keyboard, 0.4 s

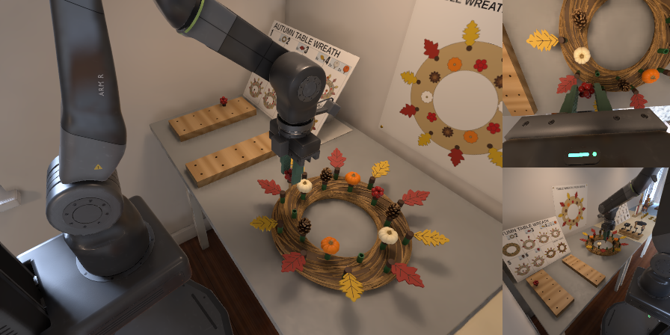R 73 469 491, 0 100 1, 52 1 -86, 29. Base. Camera 618, -2 67 74, 100 3 0

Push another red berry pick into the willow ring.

> d9 f37 s24 x28
